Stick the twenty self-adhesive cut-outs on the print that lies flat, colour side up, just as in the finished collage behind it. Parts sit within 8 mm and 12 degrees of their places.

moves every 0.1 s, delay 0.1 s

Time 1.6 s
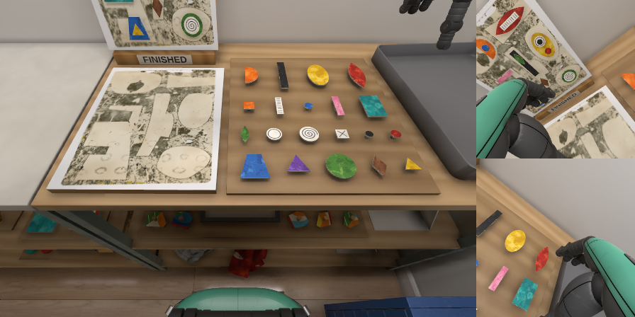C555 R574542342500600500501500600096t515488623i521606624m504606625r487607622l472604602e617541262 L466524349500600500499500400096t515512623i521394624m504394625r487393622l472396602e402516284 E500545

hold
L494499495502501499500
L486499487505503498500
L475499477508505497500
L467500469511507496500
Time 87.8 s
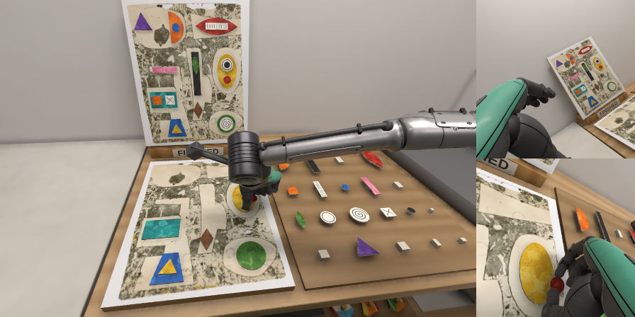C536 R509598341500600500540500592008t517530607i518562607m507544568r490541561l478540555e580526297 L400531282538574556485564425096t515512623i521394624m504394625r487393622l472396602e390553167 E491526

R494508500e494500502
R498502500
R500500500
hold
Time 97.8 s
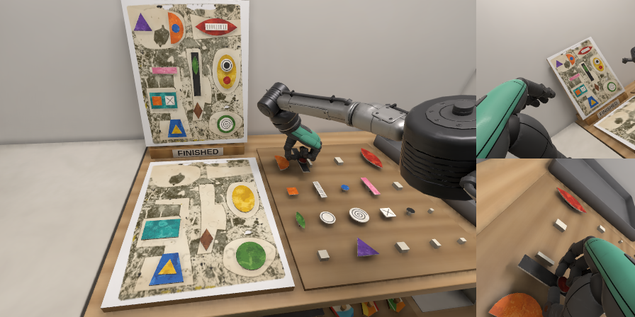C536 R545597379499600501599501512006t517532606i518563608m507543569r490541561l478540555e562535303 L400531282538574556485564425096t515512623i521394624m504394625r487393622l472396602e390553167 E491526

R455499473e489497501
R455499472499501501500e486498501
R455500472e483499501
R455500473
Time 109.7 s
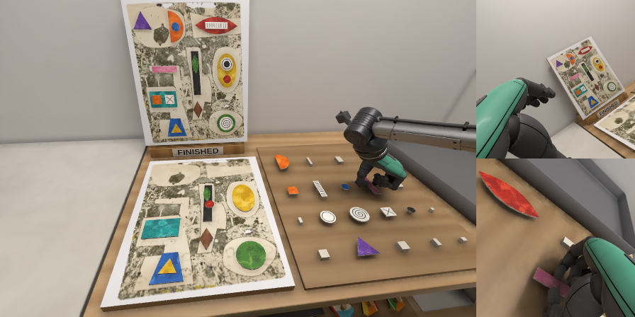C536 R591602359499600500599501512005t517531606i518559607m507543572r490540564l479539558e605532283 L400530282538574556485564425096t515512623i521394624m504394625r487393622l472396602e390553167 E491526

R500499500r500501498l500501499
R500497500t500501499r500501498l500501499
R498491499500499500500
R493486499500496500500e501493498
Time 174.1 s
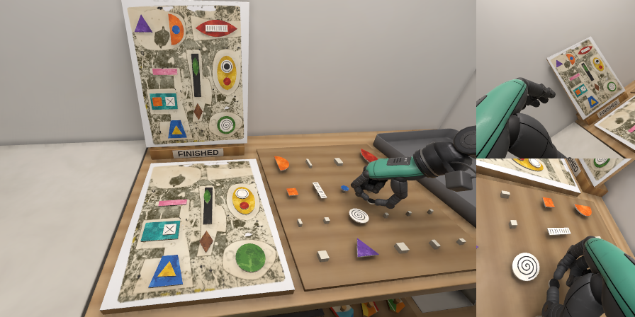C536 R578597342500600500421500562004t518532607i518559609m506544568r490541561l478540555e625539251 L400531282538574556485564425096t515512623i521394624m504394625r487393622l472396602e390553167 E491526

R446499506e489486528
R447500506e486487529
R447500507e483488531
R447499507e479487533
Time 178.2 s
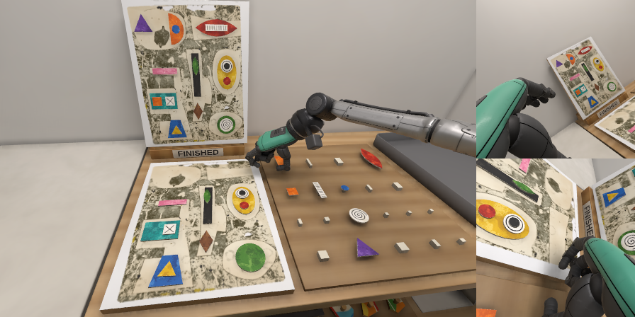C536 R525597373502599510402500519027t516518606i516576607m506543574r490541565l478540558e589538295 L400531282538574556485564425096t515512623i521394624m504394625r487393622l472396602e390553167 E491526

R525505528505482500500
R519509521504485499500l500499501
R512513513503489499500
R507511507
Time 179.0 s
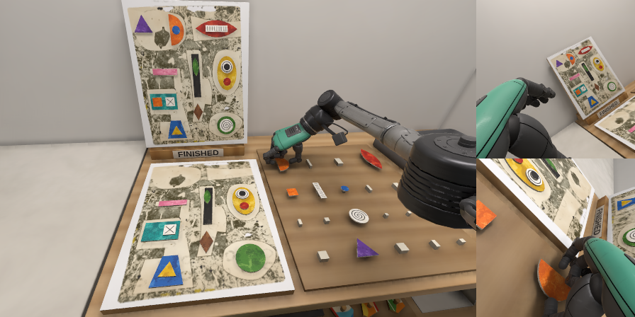C536 R536603385498598518401500488027t516518606i516576607m506543574r490540566l478539560e568546302 L400531282538574556485564425096t515512623i521394624m504394625r487393622l472396602e390553167 E491526

hold
hold
Rt500502500i500498500
Rt500504500i500495500
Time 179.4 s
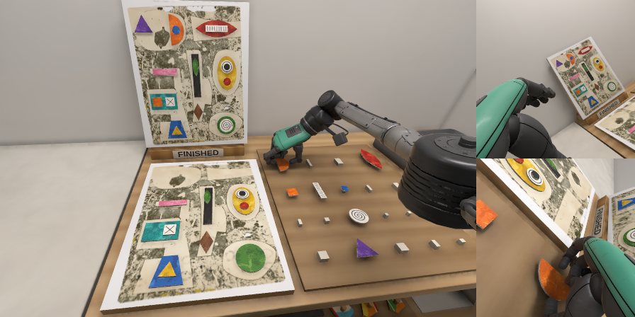C536 R536603385498598518401500488027t516518606i516576607m506543574r490540566l478539560e568546302 L400531282538574556485564425096t515512623i521394624m504394625r487393622l472396602e390553167 E491526

hold
R500499500t501503500i501495500
Ri501495500
Rt500497500i501495500
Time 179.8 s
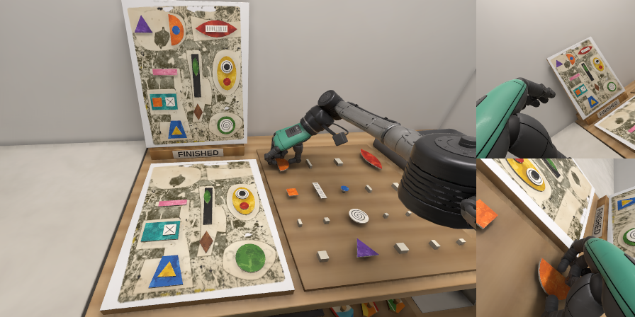C536 R536603385498598518401500488020t517522606i517570607m506543574r490540566l478539560e568546302 L400531282538574556485564425096t515512623i521394624m504394625r487393622l472396602e390553167 E491526

Ri500495500
Rt500501500i500499500m500500499l501501499
Rt500504499i500499499m500500497r500501498l501501498
Rr500500497l501500497
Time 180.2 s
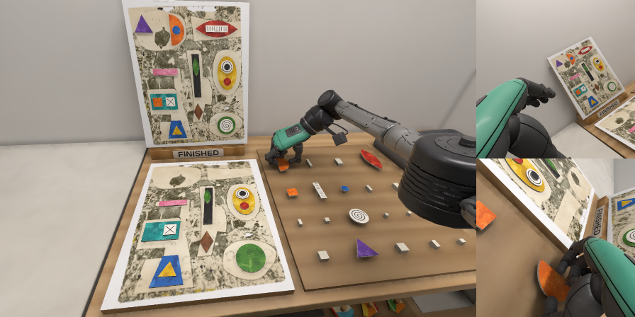C536 R536603385498598518401500488020t516521606i517567608m506543574r490540566l479539559e568546302 L400532282538574556485564425096t515512623i521394624m504394625r487393622l472396602e391553167 E491526

Ri500498499m500500497r500500497l500500497
R500499500t500502500m500500497r500500497
R500497500r500501498
R498491500l500501499
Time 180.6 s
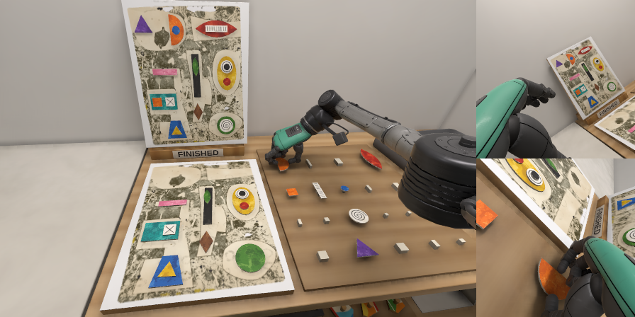C536 R536603385498598518401500488019t516523606i517569608m506544570r490540562l479539556e568546302 L400531282538574556485564425096t515512623i521394624m504394625r487393622l472396602e390553167 E491526

R494487499
R481487495
R468491492
R456494489e504493500
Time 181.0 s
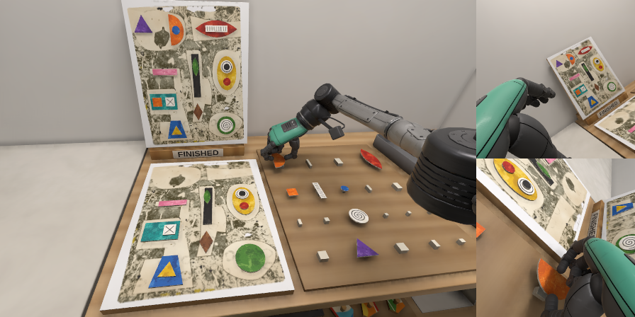C536 R531598384498598518401500488018t517523607i517569608m506543569r490541561l478540555e570544302 L400531282538574556485564425096t515512623i521394624m504394625r487393622l472396602e390553167 E491526

R449497488e496493501
R447500487e490496502
R446499488500501500500e484497502
R447500487e481498503
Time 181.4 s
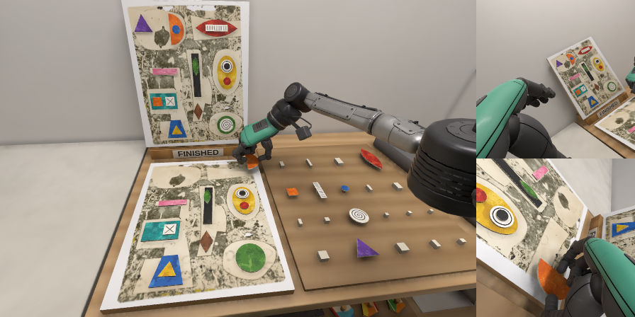C536 R510597379498598517401500488018t517523607i517569608m506543569r490541561l478540555e569541302 L400531282538574556485564425096t515512623i521394624m504394625r487393622l472396602e390553167 E491526

R446499487e478498502
R447500487e474499502
R447500488e470500501
R451503489e469502499
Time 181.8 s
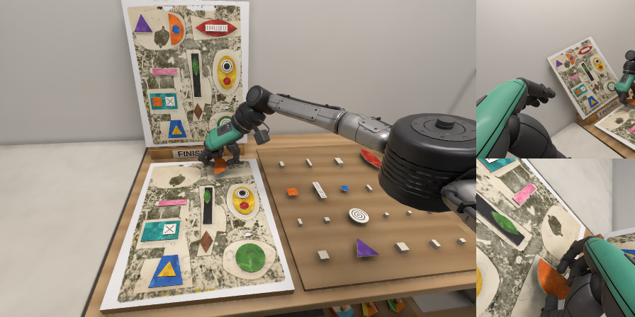C536 R487597374498599517401500489018t517523607i517569608m506543569r490541561l478540555e559540303 L400531282538574556485564425096t515512623i521394624m504394625r487393622l472396602e390553167 E491526

R457508490e470504498
R470511493501501501500e479506499
R483515496
R494512499
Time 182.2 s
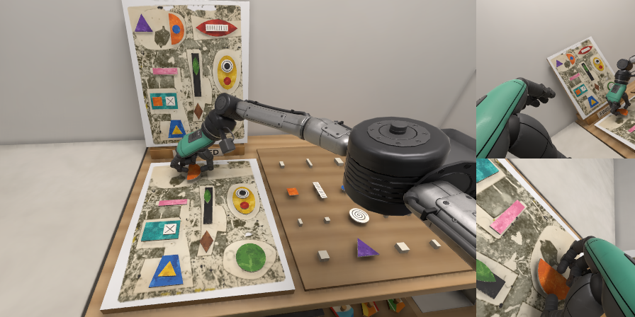C536 R471601371498598517400500490018t517523607i517569608m506543569r490541561l478540555e547542303 L400531282538574556485564425096t515512623i521394624m504394625r487393622l472396602e391553167 E491526

R499507499
R500502500
hold
hold
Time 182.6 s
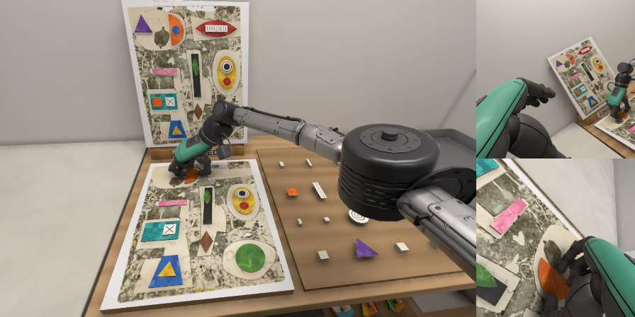C536 R470603371498598518400499490018t517523607i517569608m506543569r490541561l478540555e545544303 L400531282538574556485564425096t515512623i521394624m504394625r487393622l472396602e390553167 E491526

hold
Rt500501499i500498500
Rt500501500i500499500
R500500500t500499500i500501500
R501498500t500498500i500502500
R502492499t500497500i500503500
R506485498t499496500i499506500m500500501r500500501l500500501
R520485493499501500500t499494501i499508501m500500503r500500502l500499502
R535488489498503499500m500500504l501499503e546485501
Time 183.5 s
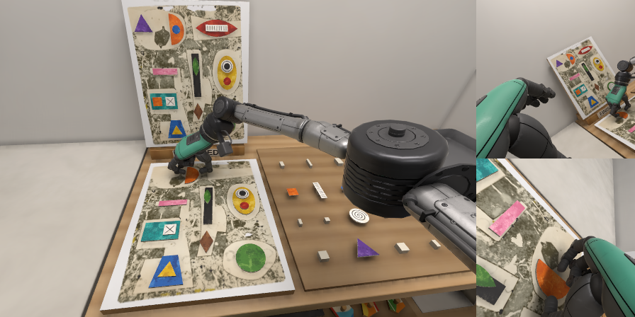C536 R471600370498598518400499490023t516520607i517572608m506543569r490541561l478540555e548542303 L400531282538574556485564425096t515512623i521394624m504394625r487393622l472396602e391553167 E491526

R547494485497504500500m500500504r500500502e556485497
R553497482497504500500r500500502l500500502
R555499481497503500500r500500502
R555500481496503500500l500500501
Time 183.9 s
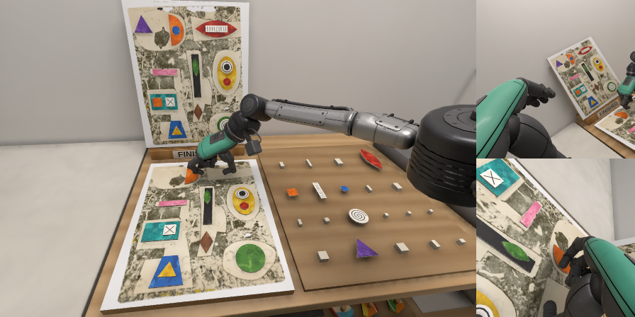C536 R488597364499599515400499495031t516515608i516578609m506543574r490541564l479539558e570537302 L400531282538574556485564425096t515512623i521394624m504394625r487393622l472396602e390553167 E491526

R555500482496503500500r500499501e549495480
R555500482497504500500
R555500482497504499500
R555499482496503499500
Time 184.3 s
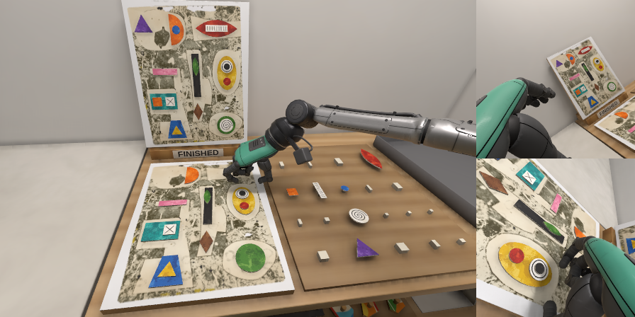C536 R508597357499599512400499499031t516515608i516579609m506543574r490540566l479539559e591535293 L400531282538574556485564425096t515512623i521394624m504394625r487393622l472396602e390553167 E491526

R555499482496503500500e537501470
R555500482497504500500e535501468
R555500482497504500500e532501466
R555501482497503500500
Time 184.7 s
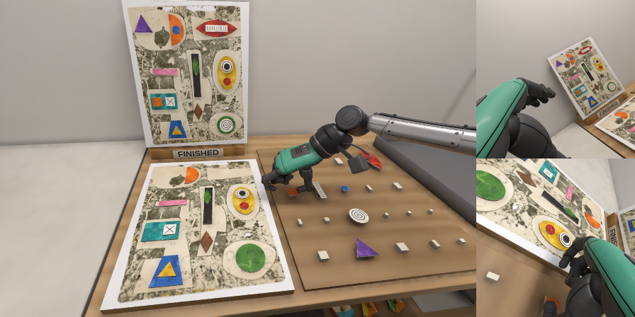C536 R534597348500600508400499506031t516515608i516579609m506543574r490540566l479539559e608535280 L400531282538574556485564425096t515512623i521394624m504394625r487393622l472396602e390553167 E491526

R555500482497503500500
R555501482496503499500
R551502483497503500500
R545506485497503500500
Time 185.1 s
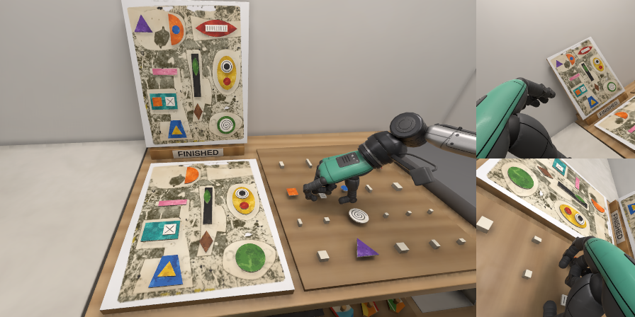C536 R557597340500600504401499511031t516515608i516579609m506543574r490540566l479539559e619537266 L400531282538574556485564425096t515512623i521394624m504394625r487393622l472396602e390553167 E491526

R532510489
R518512494498502499500
R507511498
R502507500
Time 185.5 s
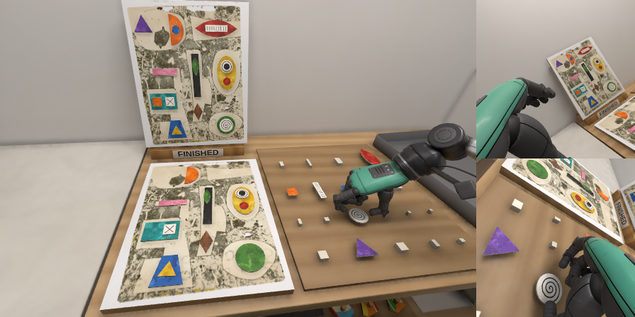C536 R571601335500600501401499514031t516515608i516579609m506543574r490540566l479539559e622539257 L400531282538574556485564425096t515512623i521394624m504394625r487393622l472396602e390553167 E491526

R500503500
hold
hold
hold
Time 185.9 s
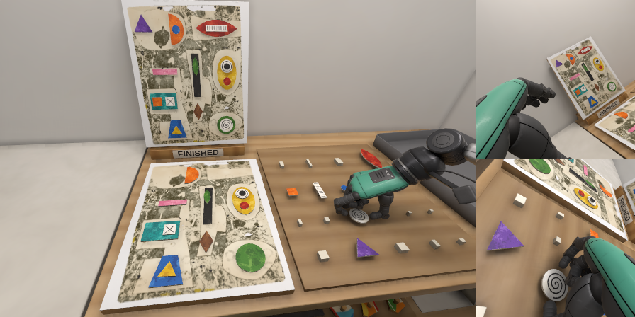C536 R572603335500600500401500515031t516515608i516579609m506543574r490540566l479539559e622540257 L400531282538574556485564425096t515512623i521394624m504394625r487393622l472396602e390553167 E491526

Rt501504499i501496499
hold
Ri500496499
Rt500505499i500495500
Ri500495500
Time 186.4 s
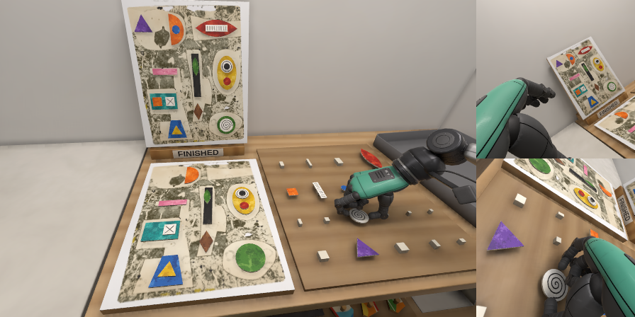C536 R572603335500600500401500515026t516519607i517575608m506543574r490540566l479539559e622540257 L400531282538574556485564425096t515512623i521394624m504394625r487393622l472396602e390553167 E491526

Rt500499500i501495500
Rt500500499i500499500
Rt500501499i500498499m500500498r500501498l500500498
R501499500t500503499i500498499m500500497r500500497
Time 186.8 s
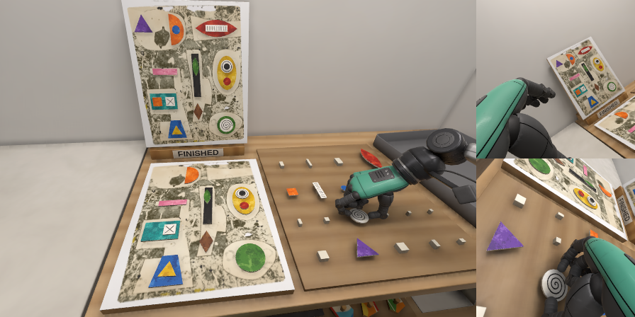C536 R572603335500600500401500515023t516519606i517571608m506543574r490540566l479539559e623540257 L400531282538574556485564425096t515512623i521394624m504394625r487393622l472396602e390553167 E491526

R501498500m500500497r500500497l501500497
R499494500t500502500m500500497r500500497l501501498
R496488499
R487486495m500500498r500501498
